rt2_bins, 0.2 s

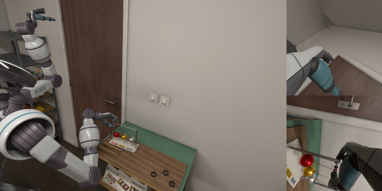R 670 -219 202, 24 -89 -39, 97 25 3, 16, tips 24 32 133, 25 84 135, 9 54 93. L 591 453 986, 99 -5 12, 0 -92 -40, 119, tips 21 14 152, 30 -130 154, 6 -130 154. Base. Camera -165 -983 1016, 76 48 -43, 56 -82 7

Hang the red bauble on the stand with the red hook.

0 128 129 127 139 130 128 220 128 128 128 128 128 128 128 128 128 128 128 128 128 128 128 0 128 128 128 128 128 128 128 128 128 128 128 128
